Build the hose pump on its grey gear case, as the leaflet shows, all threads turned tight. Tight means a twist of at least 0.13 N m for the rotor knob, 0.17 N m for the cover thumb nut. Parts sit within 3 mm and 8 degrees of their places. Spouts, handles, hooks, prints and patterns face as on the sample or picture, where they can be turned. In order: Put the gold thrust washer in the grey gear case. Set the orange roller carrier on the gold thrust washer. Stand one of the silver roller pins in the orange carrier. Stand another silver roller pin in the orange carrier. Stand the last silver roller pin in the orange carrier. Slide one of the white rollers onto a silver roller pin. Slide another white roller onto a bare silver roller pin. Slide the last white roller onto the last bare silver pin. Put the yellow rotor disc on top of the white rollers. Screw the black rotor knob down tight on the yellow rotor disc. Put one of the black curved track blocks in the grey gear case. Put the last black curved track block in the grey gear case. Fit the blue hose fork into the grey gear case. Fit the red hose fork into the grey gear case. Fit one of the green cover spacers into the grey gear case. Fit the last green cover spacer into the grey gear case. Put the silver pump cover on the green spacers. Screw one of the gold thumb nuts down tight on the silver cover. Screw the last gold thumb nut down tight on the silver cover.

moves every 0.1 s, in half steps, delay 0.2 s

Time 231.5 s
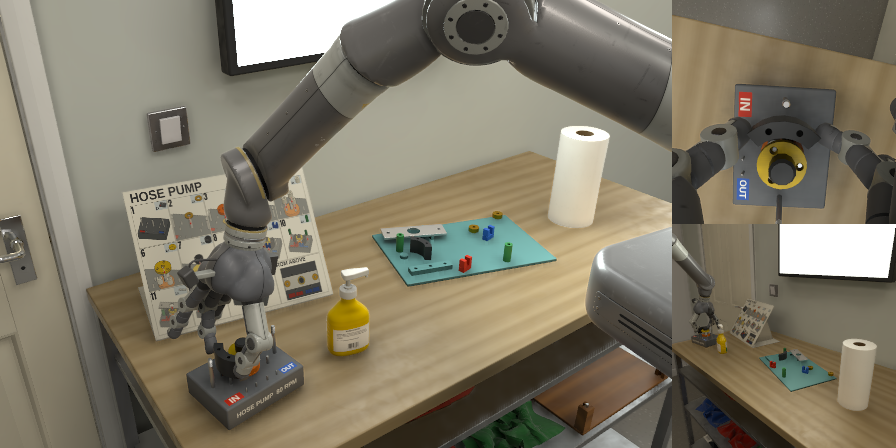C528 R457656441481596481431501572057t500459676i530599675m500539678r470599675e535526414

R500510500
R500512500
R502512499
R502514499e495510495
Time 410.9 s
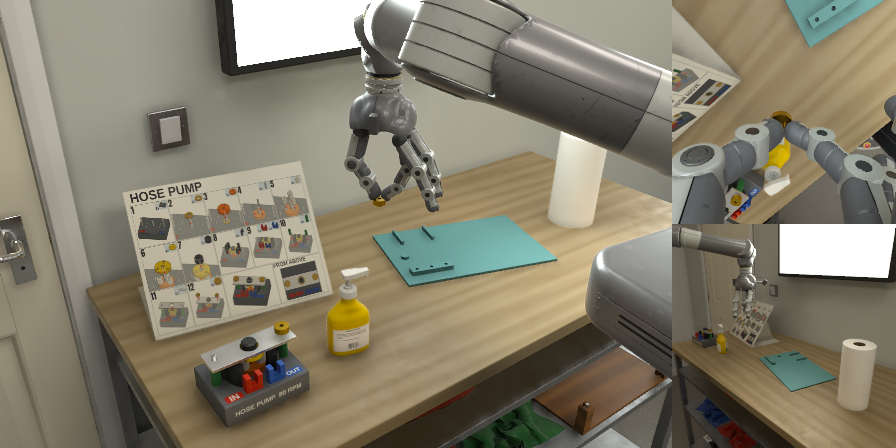C528 R516619507500600500596500470000t500488676i530594676m500510678r470598675e531536410

R431500421500488500500
R429500420500488500500
R429500420498488501500
R431500419498488501500
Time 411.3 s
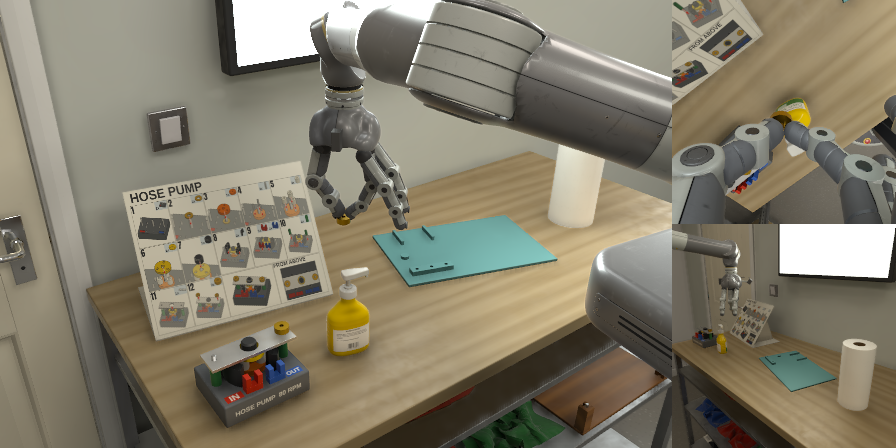C528 R500619490500600500598500479000t500488676i530594676m500510678r470598675e531538396

R431500421500488500500
R431500419500488500500e505518464
R431500419498490501500e504520468
R431502419498490501500
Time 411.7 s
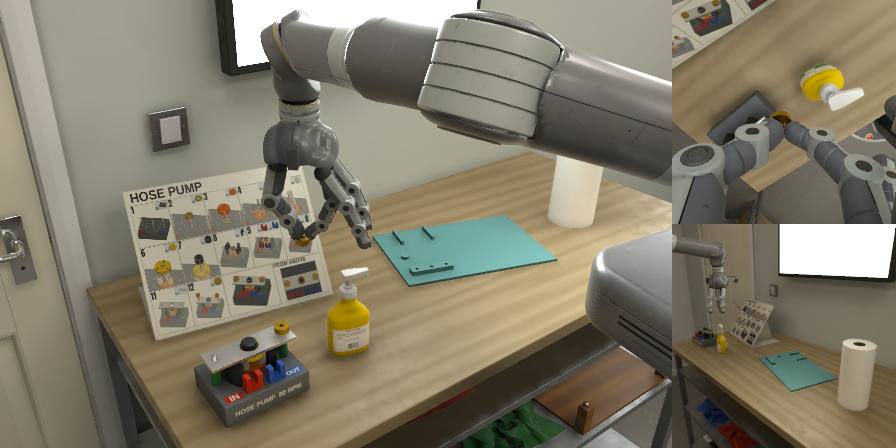C528 R486619474500600500599500487000t500488676i530594676m500510678r470598675e533539387

R431512421499490502500
R432524423501490502500
R437538428500490500500
R445556436498490501500
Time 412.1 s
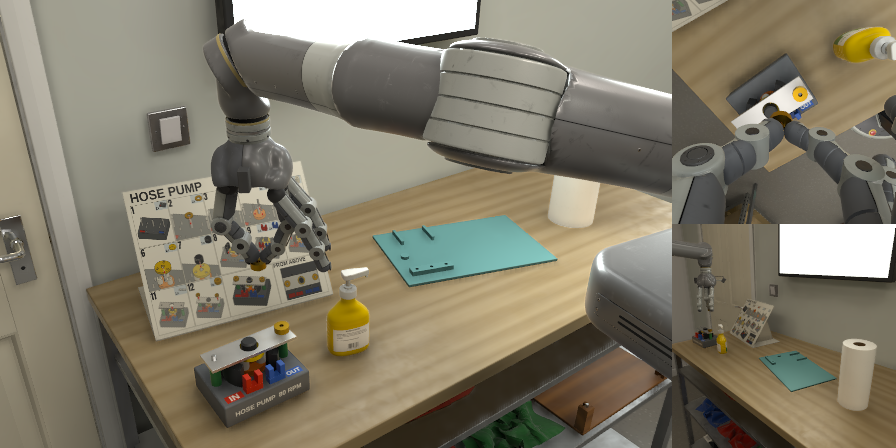C528 R468620454501600500600499496000t500488676i530594676m500510678r470598676e533544381

R458568453499492502500
R473572470499494502500e492550494
R488566485499496502500e494548493
R495554495501496502500e495534497
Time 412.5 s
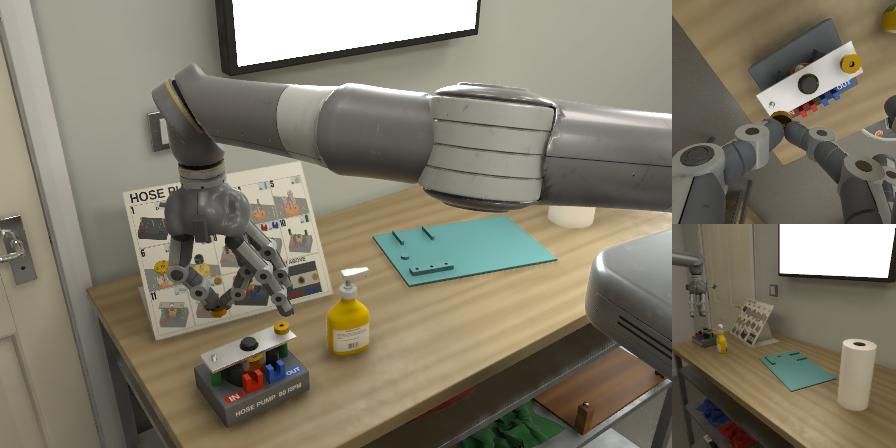C528 R455632441501600500600499504000t500488676i530594676m500510678r470598676e531553379

R498534501
R501514502
hold
hold
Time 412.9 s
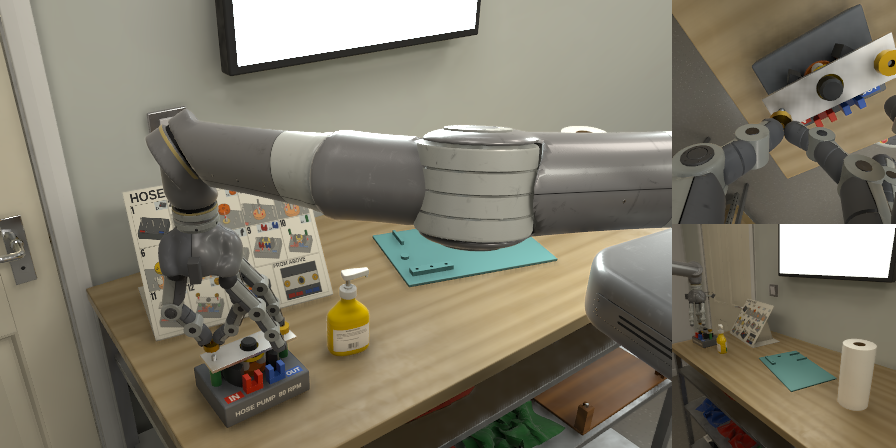C528 R453644438501600500600499506000t500488676i530594676m500510678r470598676e530560379

hold
R502502499
R502504499501500502500
R502508499
R502508499
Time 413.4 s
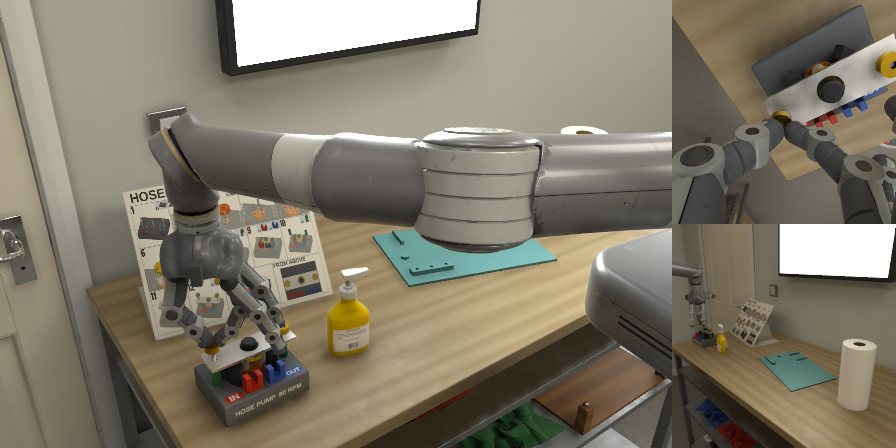C528 R453644438500600500600500506000t500488676i530594676m500510678r470598676e530561379

R502510499
R500508500
R500504500
hold
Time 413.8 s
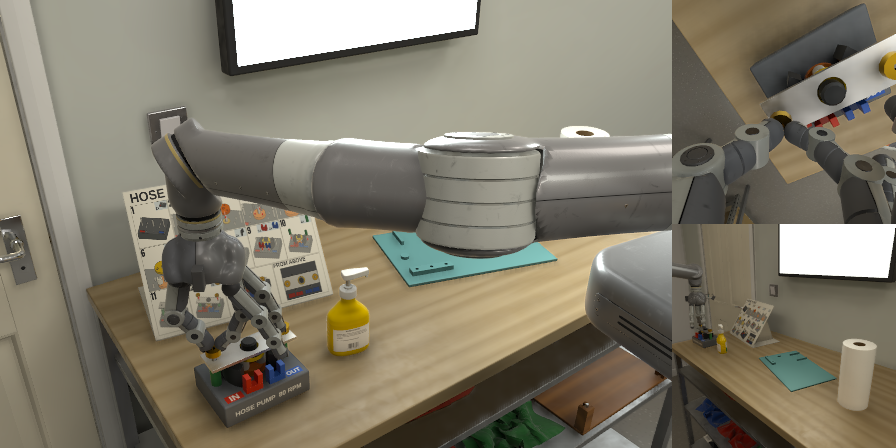C528 R453646438500600500600500506000t500487676i530594676m500510678r470598676e530562378

hold
R500500500500514500500
R502500499500534500500
R501500498500554500500
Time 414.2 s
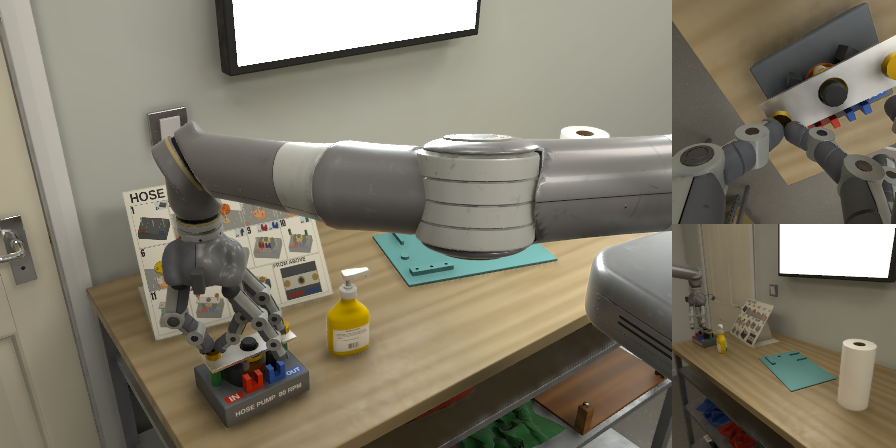C528 R453647438500600500600500505000t500487676i530594676m500510678r470598676e530562378

R499500498500570500500
R499500498500576500500e500534494
R499500498500576500500
R499500498500576500500
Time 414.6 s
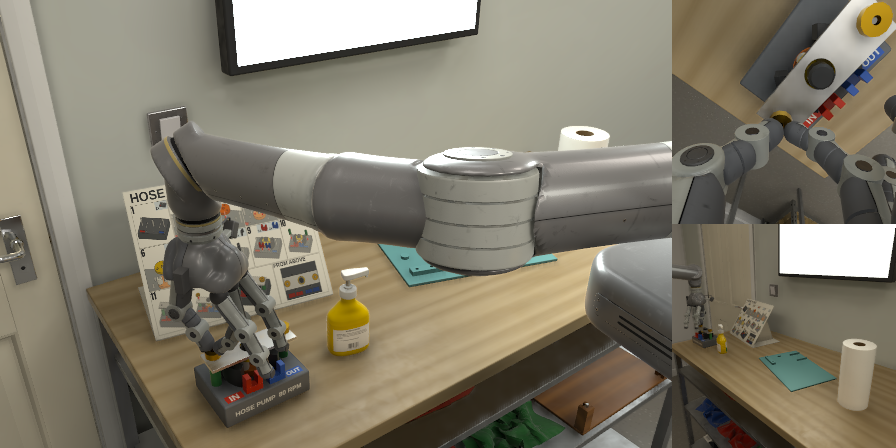C528 R453647438500600500592500461000t500487676i530594676m500510678r470598676e530565377

R499500498500572500500
R500500500500544500500
R500500500500516500500
hold
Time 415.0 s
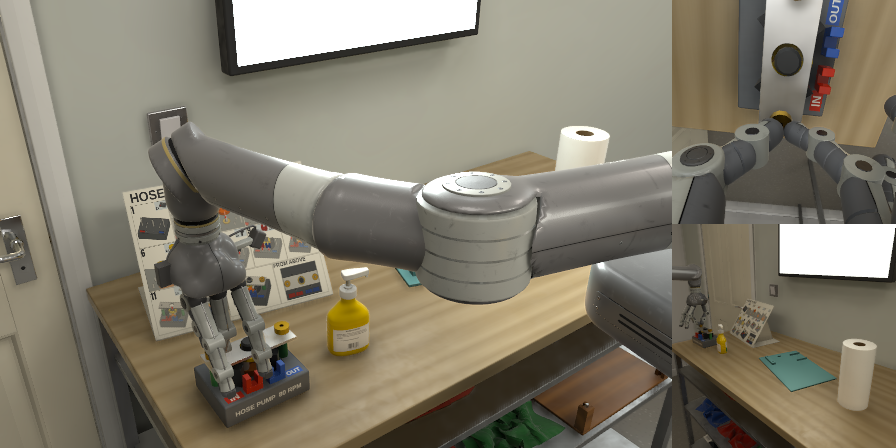C528 R453647438500600501559500419000t500487676i530594676m500510678r470598676e530571376

hold
R502496499498494501500i500501500
R502494501498490501500t500508496i500508496m500488494r500507496
R502492501500486500500t500501498i500520489m500498497r500519488
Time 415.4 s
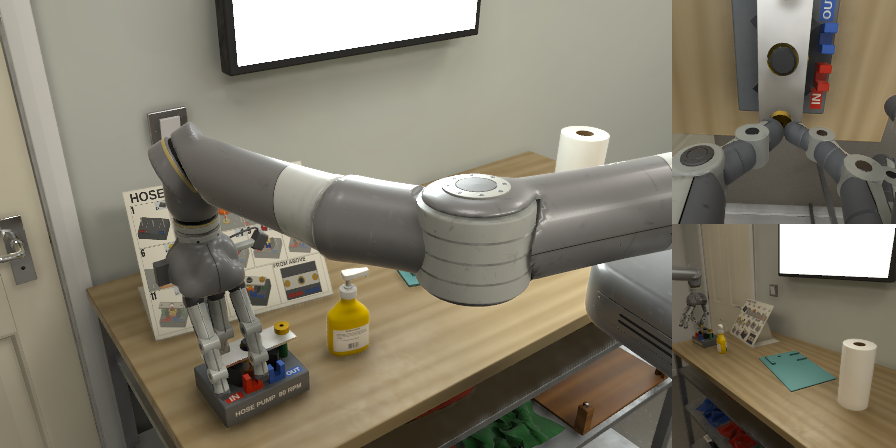C528 R453647438500600500557500418000t500487676i530594676m500510678r470598676e530572376

R502492501500478500500t500495499i500519489m500505499r500519488
R502494501500446500500t500495500i500520486m500506500r500516489e499488502
R501500504500414500500i500513490r500511491
R501502502500402500500i500509493
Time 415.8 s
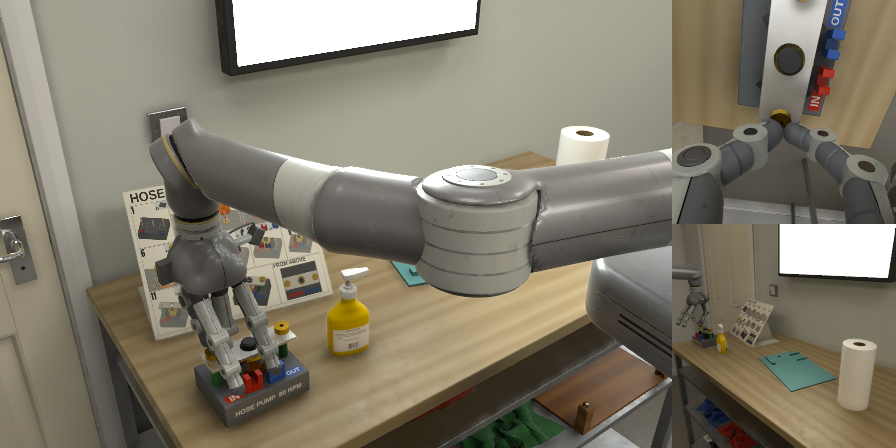C528 R453646438500600500569500428003t500486675i530613666m500511677r470616665e530570376

R501498502500400500500
R501498502500398500500r500504496
R501500502500398500500e501468510
R501500502500400500500r500505496
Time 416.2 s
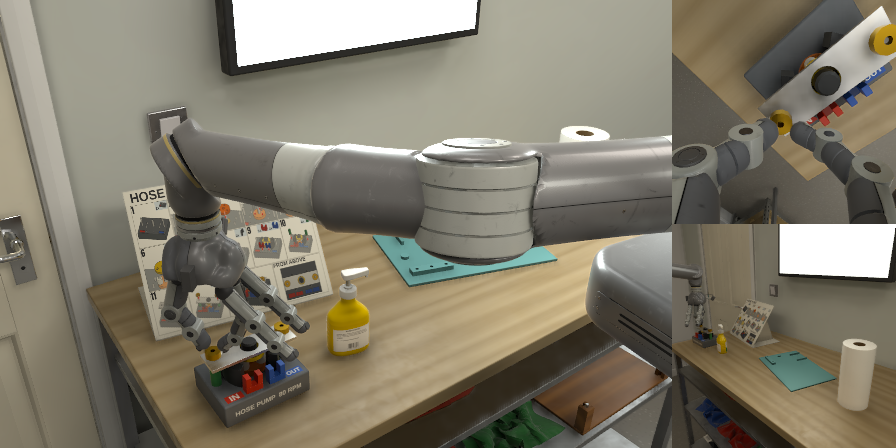C528 R453646438500600500600500495010t500483676i530625657m500516678r470621660e530563378

R501498504500398500500
R499496502500398500500r500503497e500466516
R499500502500400500500
R498500501500400500500e500472516
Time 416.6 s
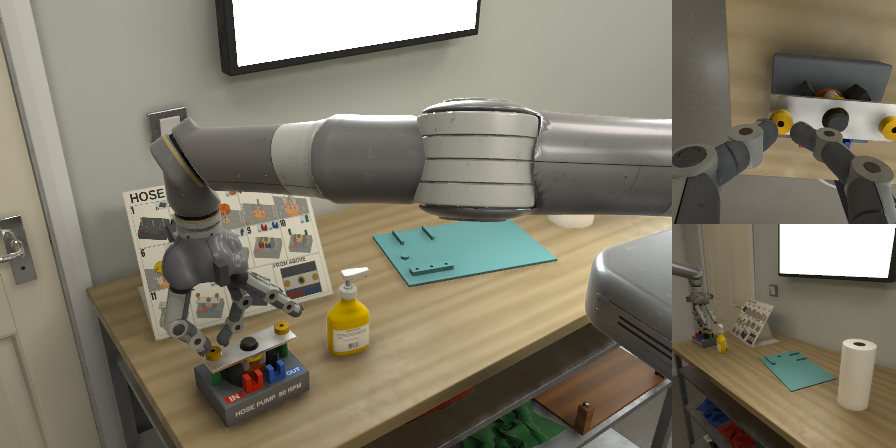C528 R453646439500600500574500567010t500482676i530625657m500516678r470625657e530555381

R498500501500398500500
R498500501500398500500
R498498501500400500500e501474520
R498498499498400501500
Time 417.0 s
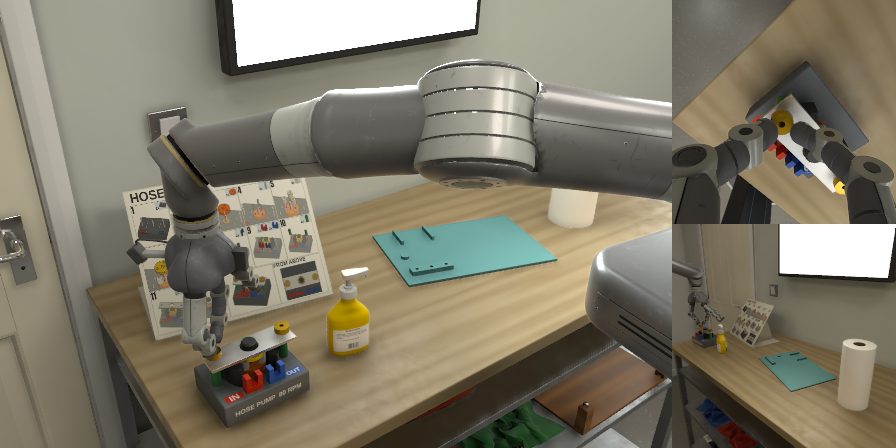C528 R453646439501600500506500600010t500482676i530625657m500516678r470625656e530549385

R498498499498400501500
R498498501500398500500e502474524
R500500500500398500500
R499500496500400500500
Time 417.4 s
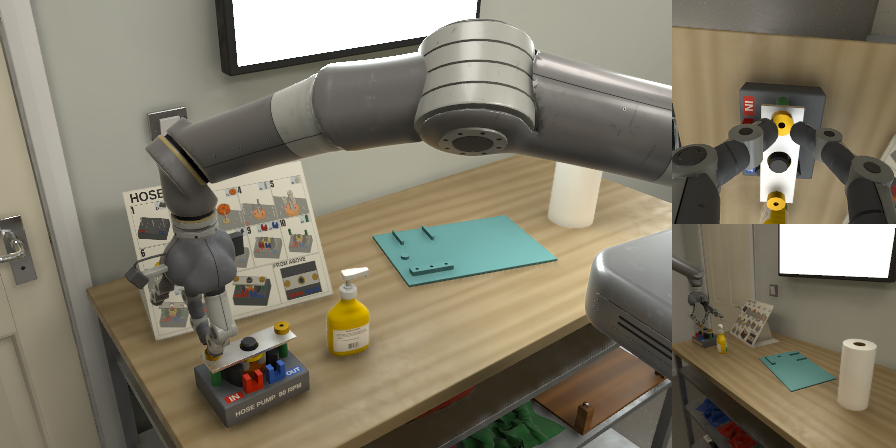C528 R452646439500600500434501575010t500482676i530625657m500516678r470625656e531542391

R499500498500400500500e504478524
R501498498500398500500
R501498498500400500500
R501498498500400500500e505480526
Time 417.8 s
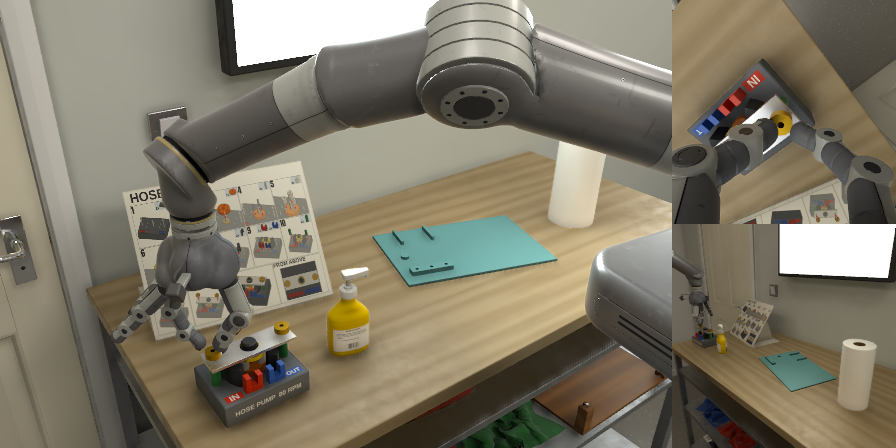C528 R452646438500600500400500507010t500482676i530625657m500516678r470625656e531537396

R502500499500400500500
R503500497500398500500
R501498498500398500500e503484528
R502500499500400500500
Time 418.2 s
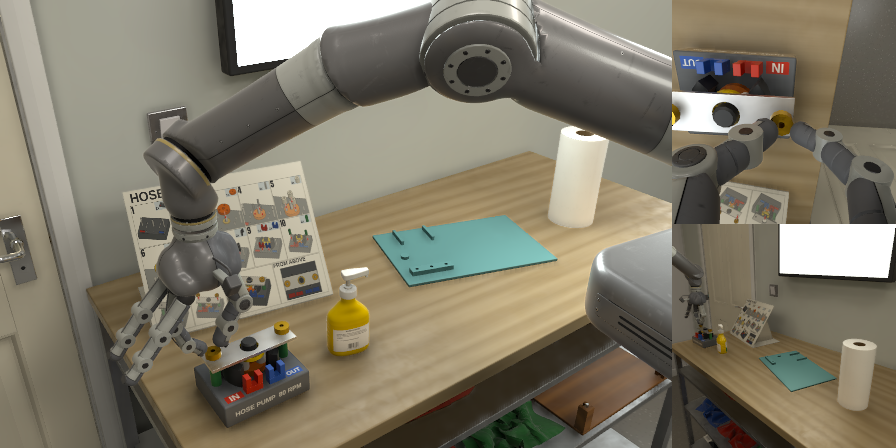C528 R452646438500600500424500435010t500482676i530625657m500516678r470625656e533532403

R504500499500406500500
R502502501500436500500
R502504501499472498500
R500504500499492498500
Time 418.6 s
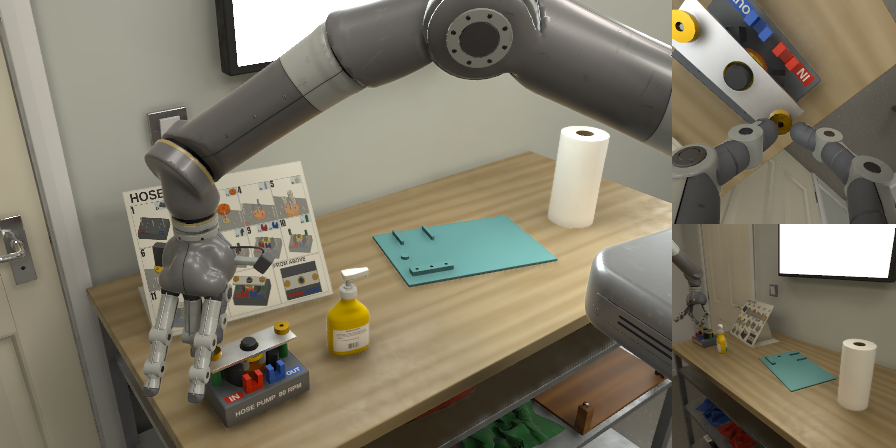C528 R452646437500600500487500401010t500482676i530625657m500516678r470625656e534528409

hold
hold
hold
R500500500500504500500t500505500m500495500
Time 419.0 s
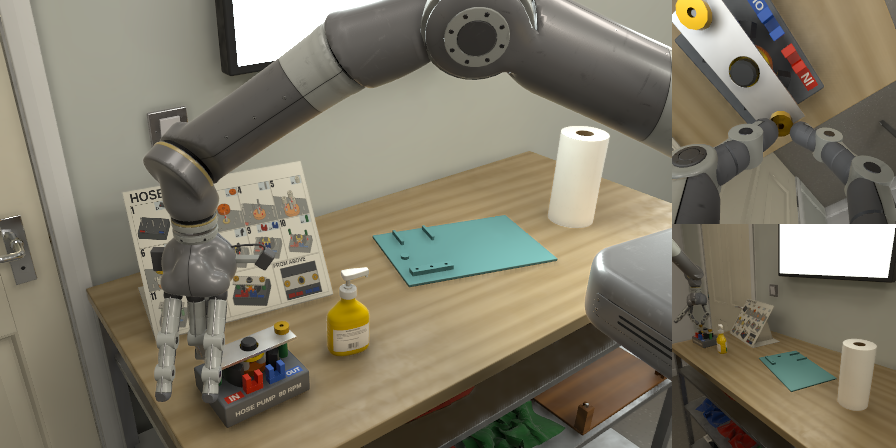C528 R452647438501600500494500400010t500482676i530625657m500516678r470625656e534529411

R500502500500508500500
R502502499500512500500t500505500m500495500
R500500500501522502500t500505500m500495500e500502485
R500500500501554502500t500505500m500495500
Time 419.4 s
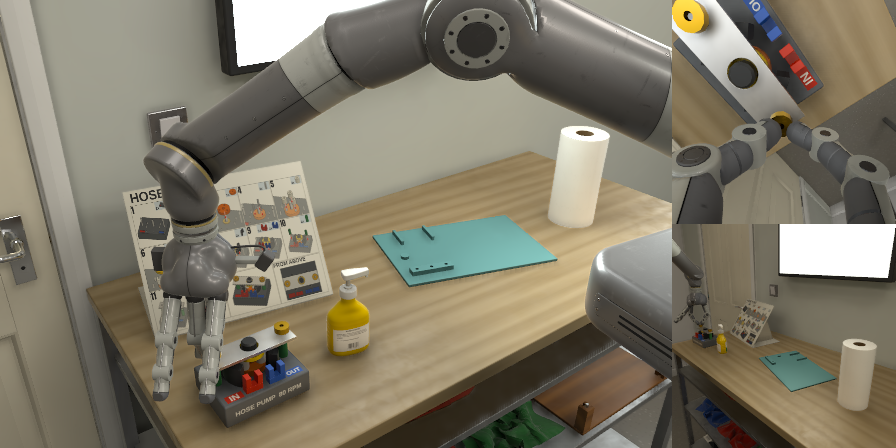C528 R452647438501600500490500401003t500486676i530625657m500512678r470625656e534529411

R498500501500586500500t500503498i500499501m500494497r500498502
R498502501499600498500t500508496i500496504m500487493r500493506e494520469
R498502501500604500500t500513493i500492507m500480489r500493506
R501500502500602500500i500491507r500492506
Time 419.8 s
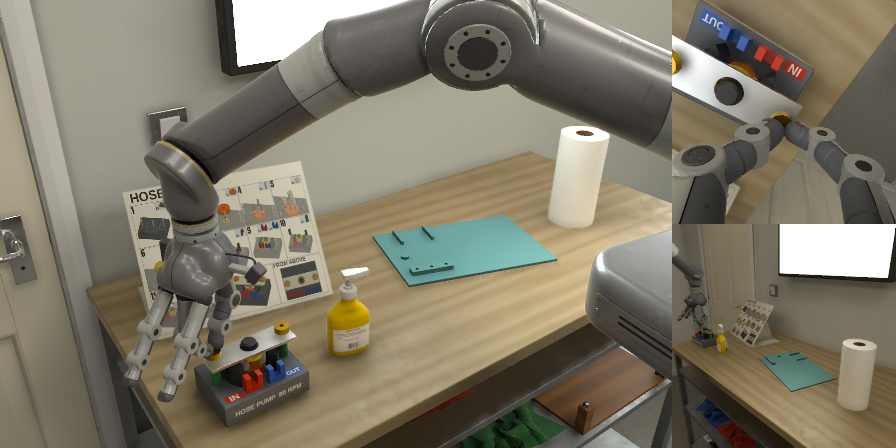C528 R452647438500600500444500417000t500488676i530624657m500511679r470624657e533530407

R501500502500602500500i500492507r500492506e495520468
R501500502500602500500i500492506r500492506
R501500502501602502500i500492505r500492505
R501500502500602500500i500492505r500492505e499524467
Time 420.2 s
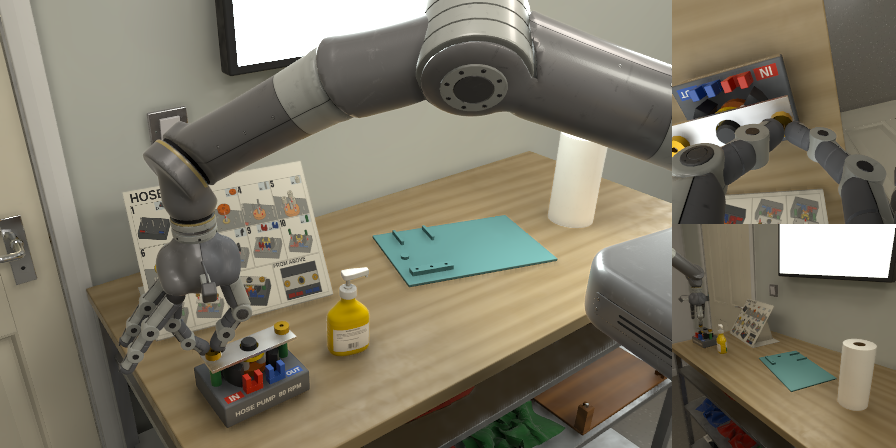C528 R452647438501600500402501481000t500488676i530614666m500511678r470614665e532535400

R502500501500602500500i500494504r500492505
R502500501502602499500i500493504r500492505
R502500501502602499500i500495503r500492505
R502500501500602500500e497528474
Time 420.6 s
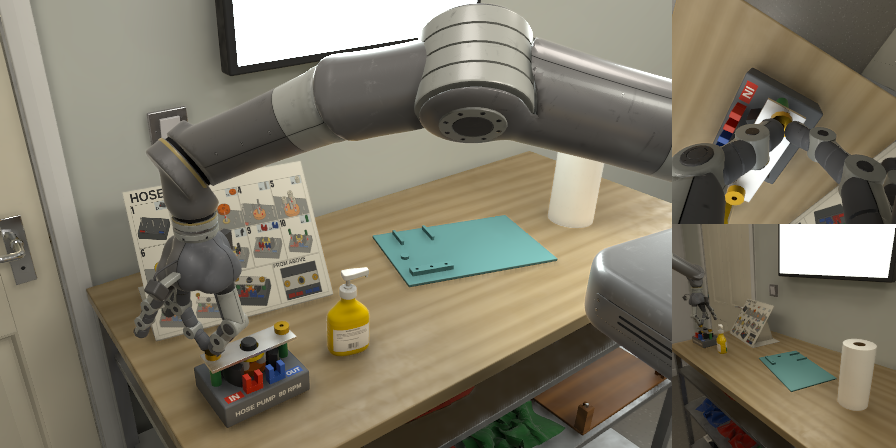C528 R452647439500600500417500556000t500488676i530605672m500511678r470604672e531540394

R504500501500602500500i500498501
R504500501500602500500
R504500501500602500500e498532476
R504500499499602498500
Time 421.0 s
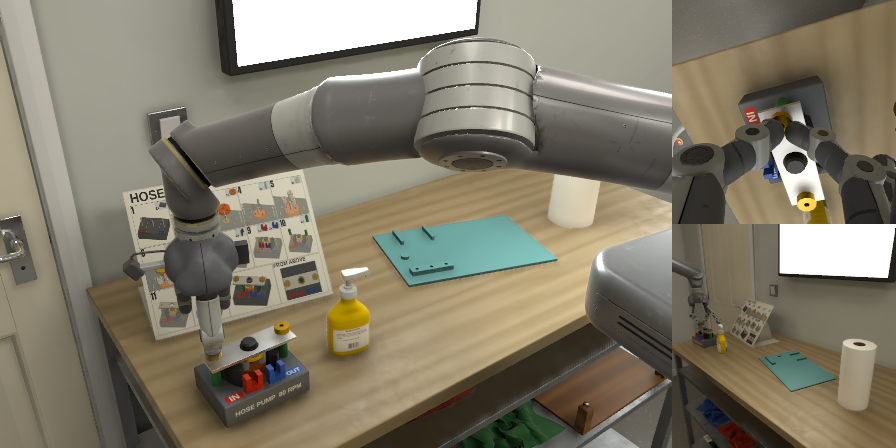C528 R452647439500600500482500598000t500488676i530601674m500511678r470598676e530545388

R504500499499602498500i500499500r500501499
R504500499500602500500e500536477
R503500497502602499500i500498501r500500499
R503500497501602498500i500497501r500498501
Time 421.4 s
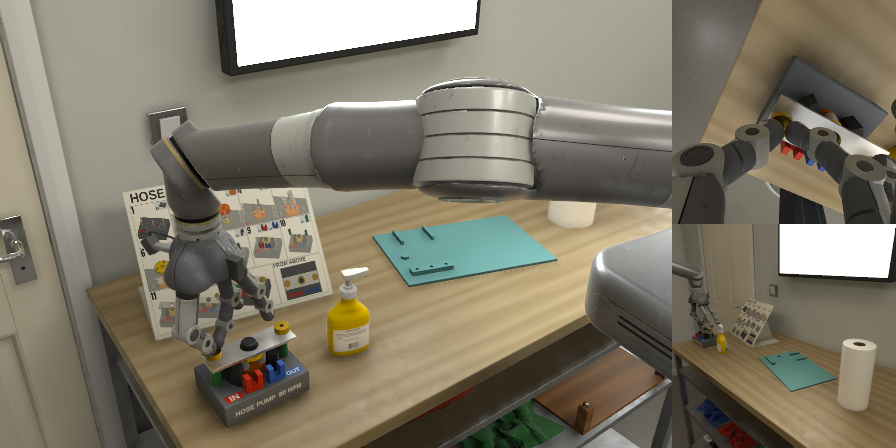C528 R453647439500600499557501582000t500488676i530599675m500511678r470598675e530552383

R503500497500602500500r500497501
R503500497500602500500e500540485
R501500498500602500500i500498501r500498501
R501500498500602500500
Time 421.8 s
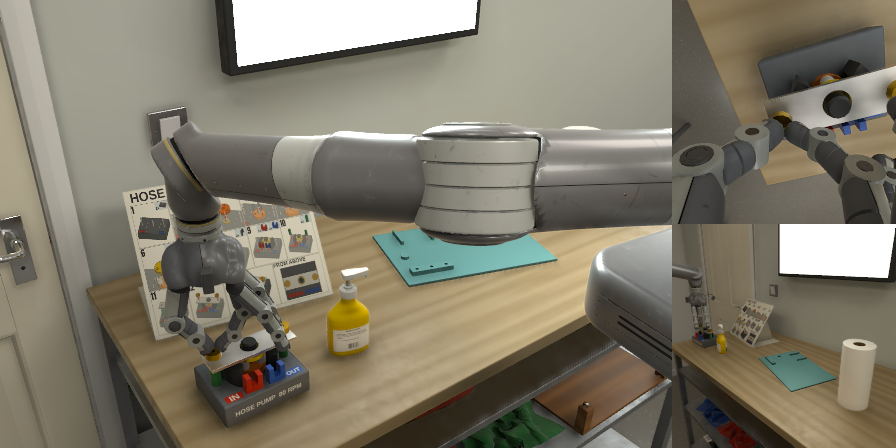C528 R453647439500600500598500518000t500488676i530596676m500511678r470596676e530559379

R501500498500602500500
R499500498500602500500
R499500498498594501500e498536499
R499500498498558501500
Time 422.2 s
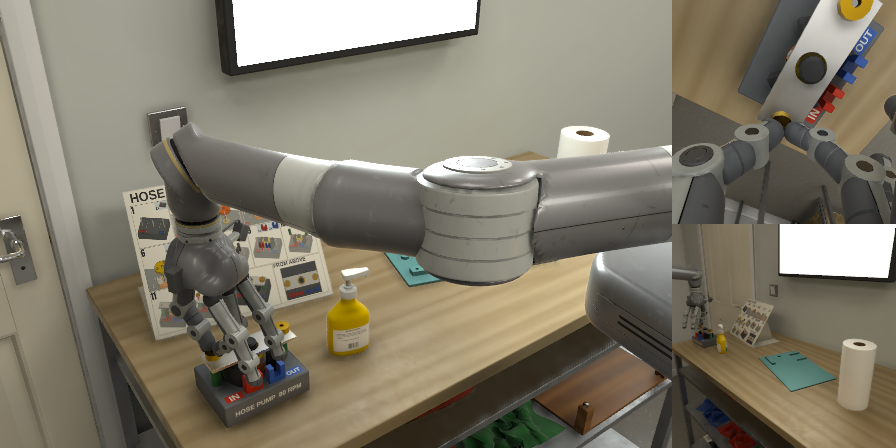C528 R453647438500600501582500443000t500487676i530594677m500510678r470595676e530567377

R500500500499520498500
hold
hold
R502496499500494500500t500513494i500501499
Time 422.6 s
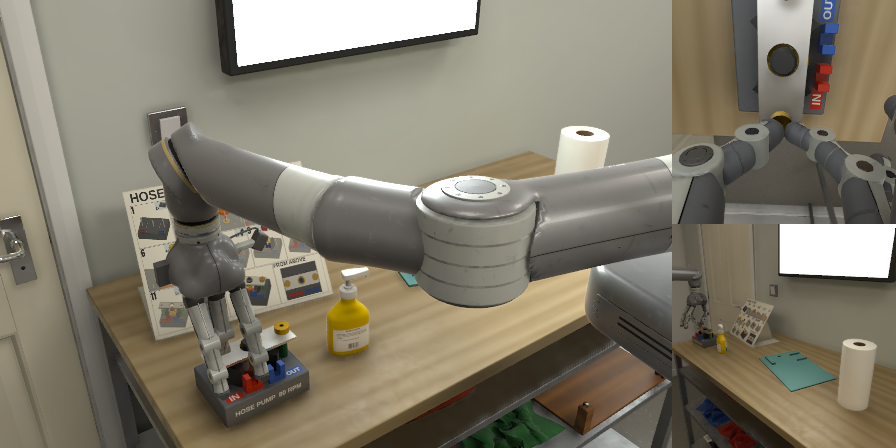C528 R453647438500600500556500417000t500487676i530594677m500511678r470595677e530572376

R502494499500490500500t500508496i500508496m500486493r500508496
R502492499498488501500t500501498i500519490m500497497r500520488
R502492499498478501500t500496500i500522487m500504500r500521487
R501494502500446500500t500495500i500520485m500506500r500516489
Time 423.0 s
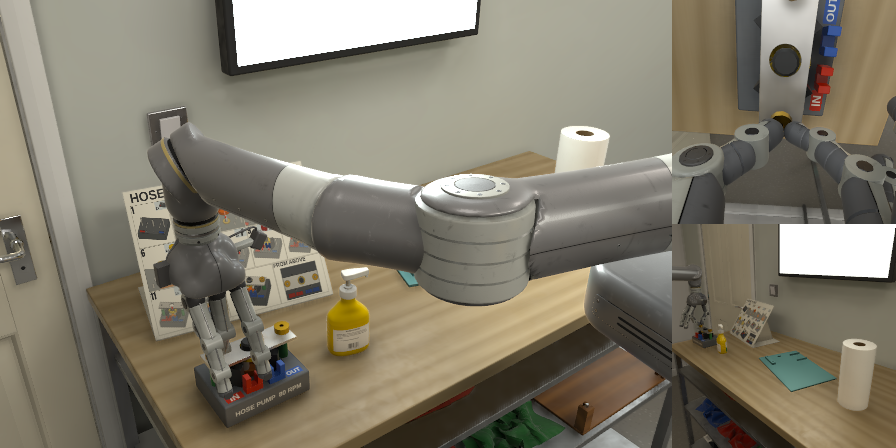C528 R453647438501600500560500420000t500487676i530599674m500510678r470599674e530572376

R503500503500414500500i500511491r500513490e501476502
R501500504500400500500i500508493m500503501r500509493
R501500504500396500500t500499500
R501498502500394500500
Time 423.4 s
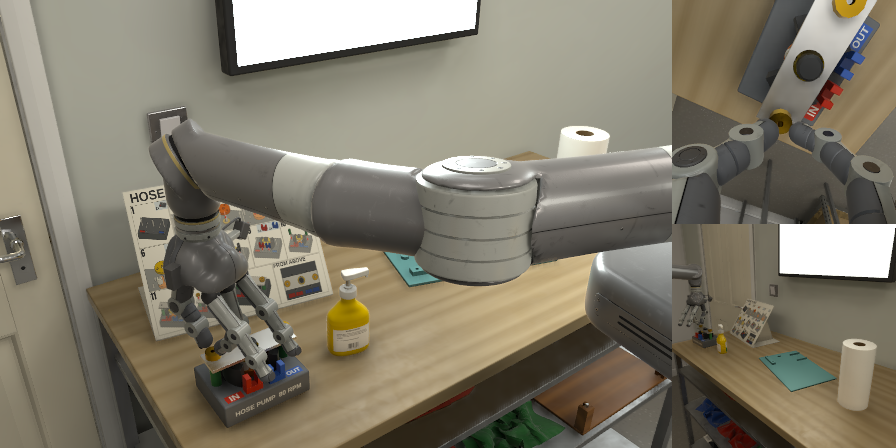C528 R453646438500600500591500458009t500483676i530621659m500515678r470621660e530567377

R501500502500394500500e502468508
R501500502500394500500
R499500502500394500500
R499498502500394500500
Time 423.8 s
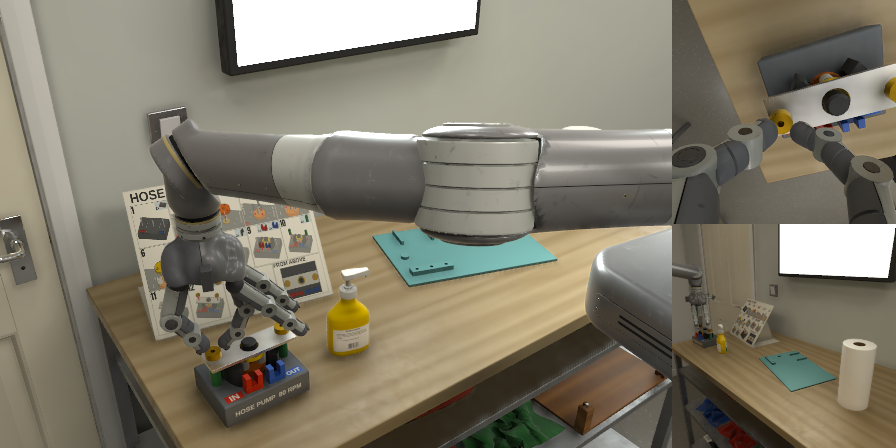C528 R453647438500600500593500537010t500482676i530624657m500516678r470625657e530559379

R499498502500394500500e500470516
R499498502500394500500
R498500501500394500500
R498498499498394501500
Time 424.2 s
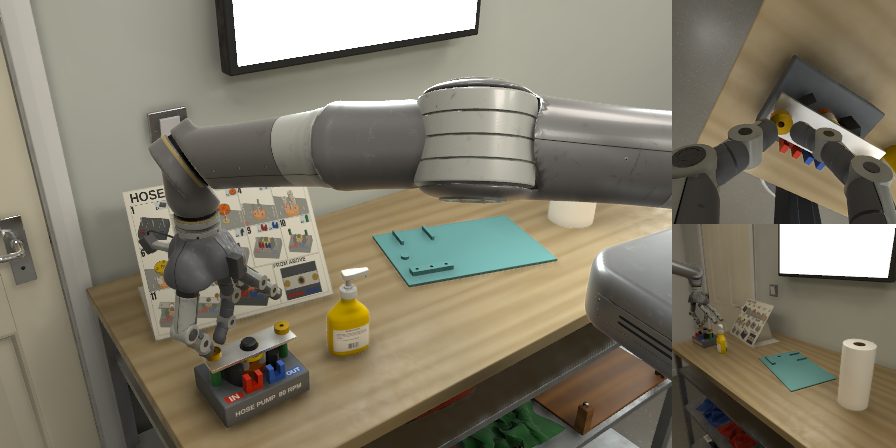C528 R453647439500600500537500593010t500482676i530624657m500516678r470625657e530552383

R498498501500396500500e502472522
R498498501500396500500
R499500498500394500500
R498498499500394500500e502474524
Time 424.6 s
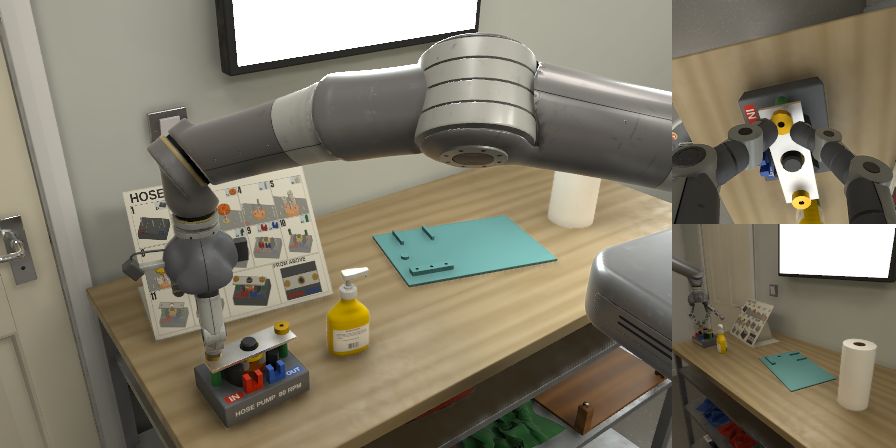C528 R452647439500600500457500590010t500482676i530624657m500516678r470625657e530544388

R499498498500396500500
R499500496500394500500
R499500498500394500500e503478528
R502500499500396500500
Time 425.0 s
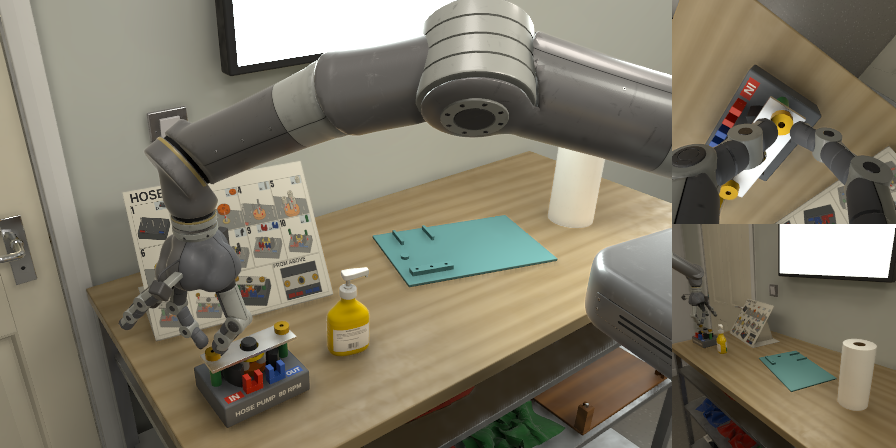C528 R452646438500600500405500531010t500482676i530624657m500516678r470625657e531538394

R501498498500396500500
R501498498500394500500e503482528
R504500499500394500500
R503500497499396498500
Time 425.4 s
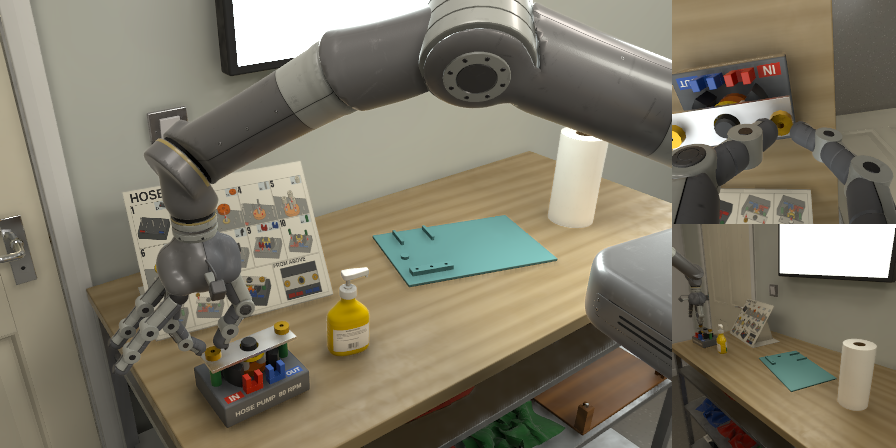C528 R452646438500600500412500452010t500482676i530624657m500516678r470625657e532533401

R502498499500400500500e502488529
R502502501500430500500
R502504499500468500500
R500504500500490500500
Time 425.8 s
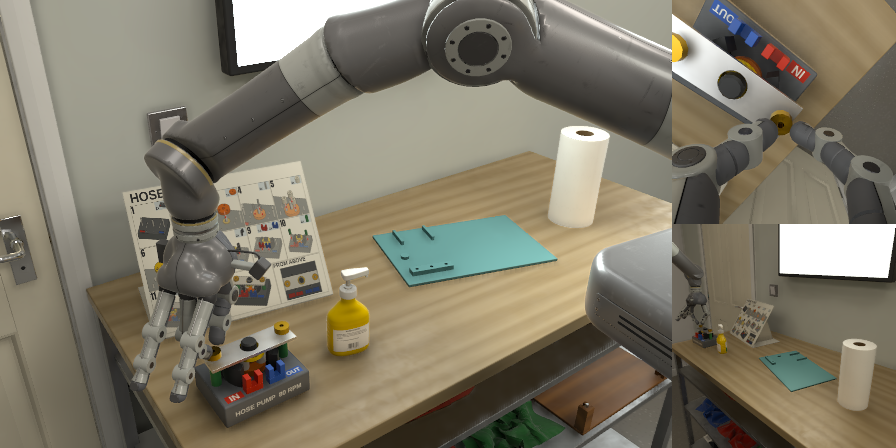C528 R452646438500600500470500404010t500482676i530624657m500516678r470625657e533529408

hold
R502500499
hold
Rt500503500m500496500
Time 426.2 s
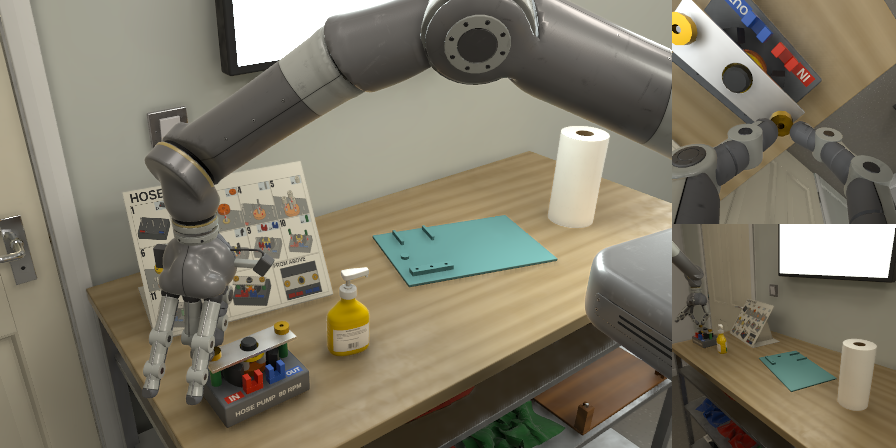C528 R452647438500600500479500402010t500482676i530624657m500516678r470625657e533529409

R500500500500504500500t500505500m500495500
R500502500500508500500m500494500
R500502500500512500500t500505500m500494500
R500500500500520500500t500505500
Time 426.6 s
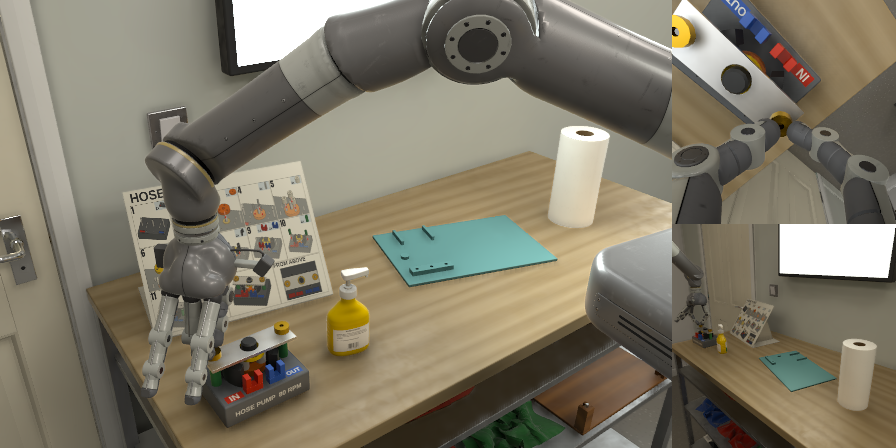C528 R452647438500600500477500403005t500484676i530624657m500513678r470625657e533529409

R501500502500552500500t500501499m500496498
R499502502500588500500t500506497i500496504m500489495r500497502
R499502502500604500500t500511495i500493506m500481491r500494506e493520467
R499502502500606500500t500513494i500493506m500478489r500493506
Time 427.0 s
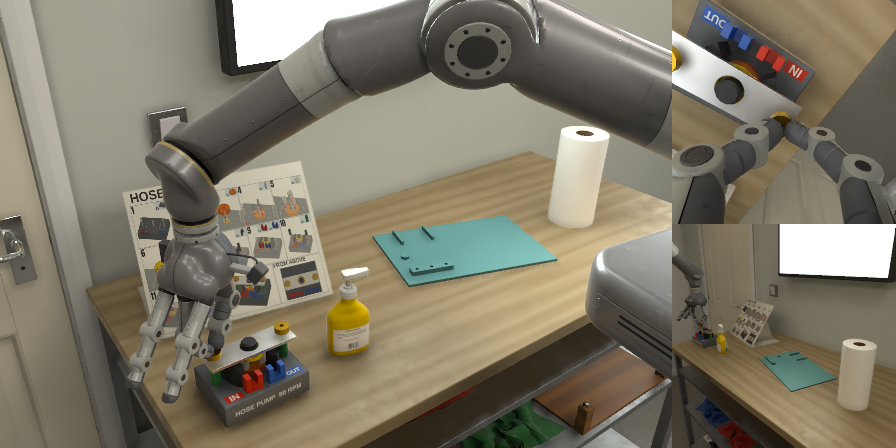C528 R452647438500600500448500414000t500487676i530624657m500510679r470625657e533530407

R501502502500606500500i500492506r500492506
R501502504500608500500i500492506r500492506e495524466
R501502504500608500500i500492506r500492506
R503502503502606499500i500492505r500492505
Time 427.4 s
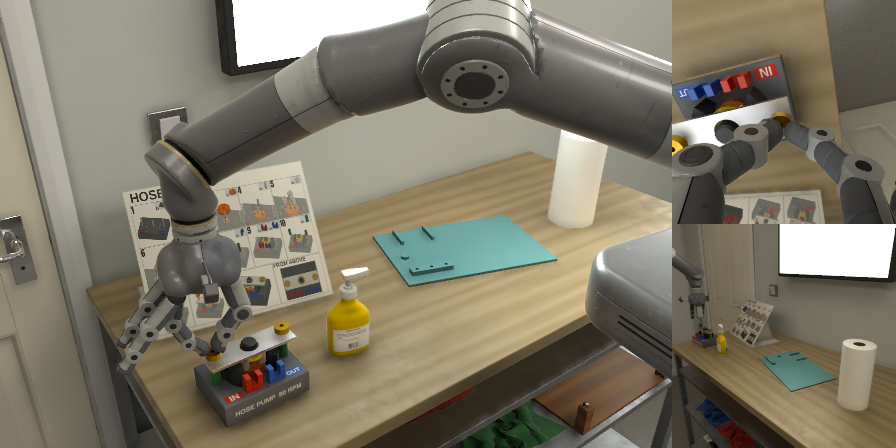C528 R452647438500600500402500479000t500487676i530616664m500510679r470615665e532534401

R503502503502606499500i500492505r500492505e497528468
R505502503500608500500i500492505r500492505
R504502501500606500500i500492504r500492505
R504502501499606498500e497532472
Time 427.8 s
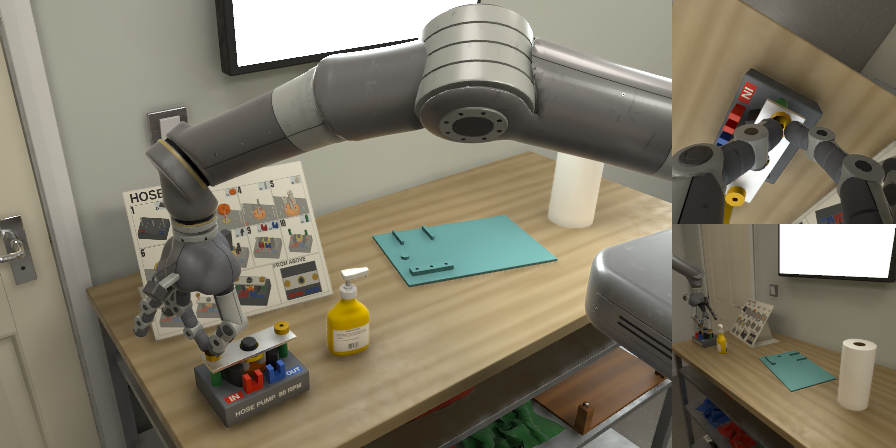C528 R452647439500600500418500558000t500487676i530606671m500510679r470606671e531540394

R504502501499608498500
R506502498499608498500i500495502r500499500
R506502498500608500500e498536471
R506502498500606500500
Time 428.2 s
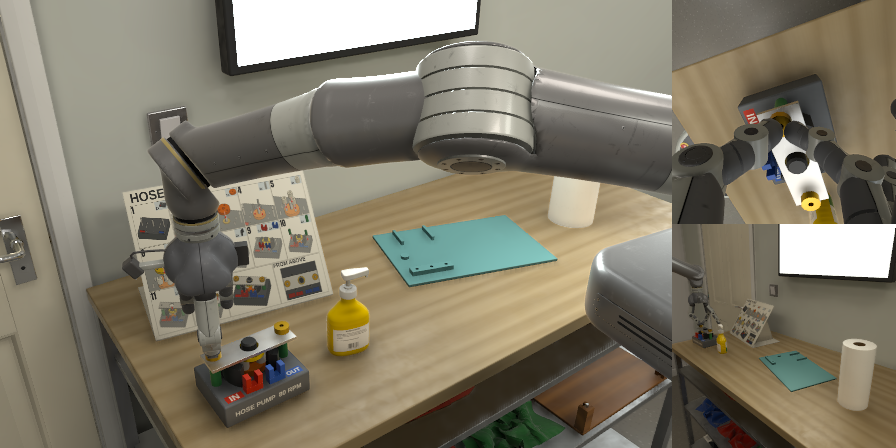C528 R452647439500600500487500599000t500487676i530599674m500510679r470599675e530546388

R505502497499606498500r500498501
R503502497499606498500e499538482
R503500495499608498500
R503502495500608500500
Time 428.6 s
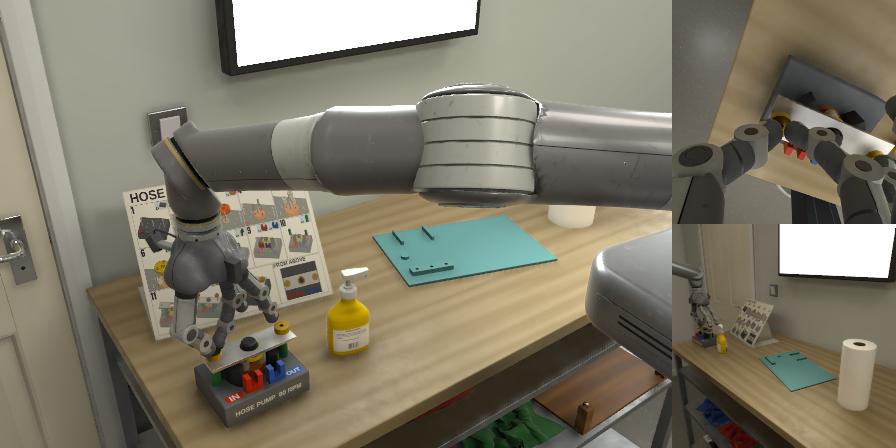C528 R453647439500600500564500577000t500487676i530595676m500510679r470598675e530553383

R503502495500604500500e503538481
R501500496500602500500
R501502496500602500500
R499502496500602500500e498540494
